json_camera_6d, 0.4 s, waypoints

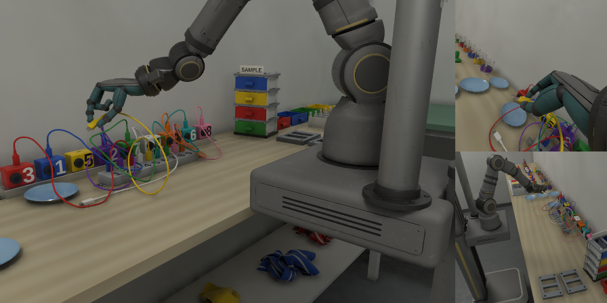R -263 -63 803, -46 89 -3, -88 -45 17, 3, tips 14 28 104, 13 51 105, 6 37 56. Base. Camera 326, 0 -96 -26
{"arm": {"position": [-0.263, -0.063, 0.803], "rotation": [-0.133, -0.104, -0.986, -0.878, -0.448, 0.166], "gripper": 0.003, "thumb": [0.014, 0.028, 0.104], "index": [0.013, 0.051, 0.105], "middle": [0.006, 0.037, 0.056]}, "base": [0.000, 0.000, 0.000]}

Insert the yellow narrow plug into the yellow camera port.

{"arm": {"position": [-0.294, -0.087, 0.873], "rotation": [0.175, 0.366, -0.914, -0.903, -0.310, -0.297], "gripper": 0.000, "thumb": [0.015, 0.037, 0.101], "index": [0.014, 0.043, 0.102], "middle": [0.005, 0.038, 0.054]}, "base": [0.000, 0.000, 0.000]}
